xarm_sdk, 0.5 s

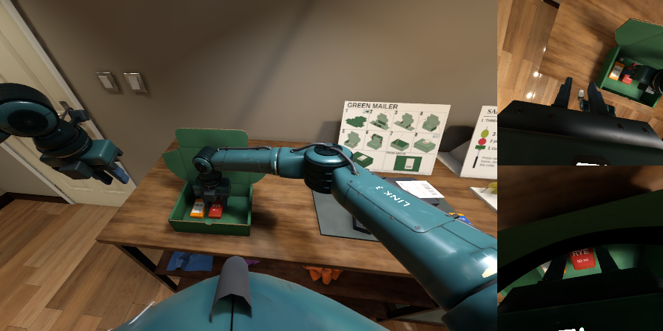R 474 86 29, 0 0 -100, -13 -99 0, 52. L 427 310 228, 26 0 -97, 1 -100 0, 30. Base. Camera 113 -6 531, 75 -5 -66, -7 -100 0
right.set_servo_cartesian([474.0, 85.8, 28.8, -179.9, 0.3, -7.7])
right.set_gripper_position(404)
left.set_servo_cartesian([426.9, 310.2, 227.6, 179.9, -15.0, 0.8])
left.set_gripper_position(232)
base.move(0.0, 0.0, 0.0)

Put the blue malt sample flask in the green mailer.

right.set_servo_cartesian([446.7, 66.1, 122.3, -179.7, 0.1, -8.1])
right.set_gripper_position(528)
left.set_servo_cartesian([426.6, 310.2, 227.6, 179.9, -15.0, 0.8])
base.move(-0.1, 0.2, 0.0)
